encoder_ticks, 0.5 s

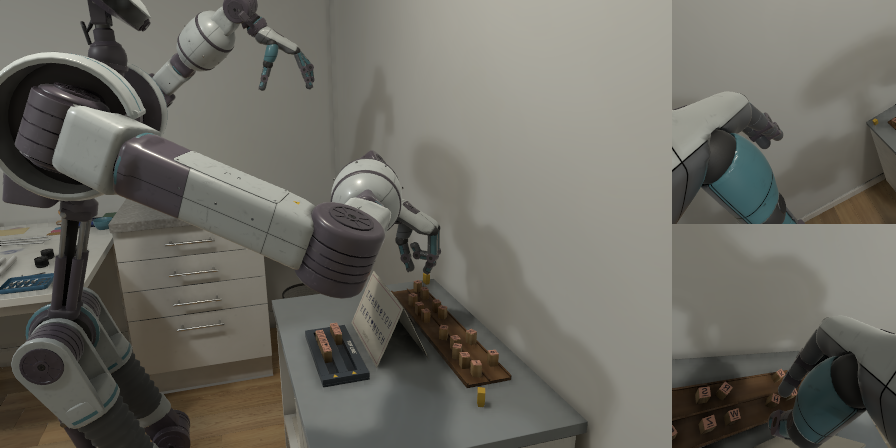R joints 79 28 -77 103 32 -109 106, 702 -63 167, 0 -2 -100, 74 -67 2, 8, tips 21 38 153, 23 78 155, 9 55 93. L joints 17 89 36 123 90 -92 32, 480 462 584, 0 0 -100, -100 0 0, 119, tips 21 14 152, 30 -130 154, 6 -130 154. Torso joints 532. Base. Camera 278 -1092 619, 20 93 -30, 97 -22 -3
2949,2367,1170,3226,2409,804,3250,8,21,38,153,23,78,155,9,55,93,2247,3059,2463,3449,3076,999,2417,119,21,14,152,30,-130,154,6,-130,154,532,0,0,2048

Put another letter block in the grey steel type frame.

2917,2258,1149,2992,2352,868,3309,8,22,38,153,23,79,155,9,55,93,2249,3058,2465,3450,3078,998,2418,119,21,14,152,30,-130,154,6,-130,154,531,0,0,2048
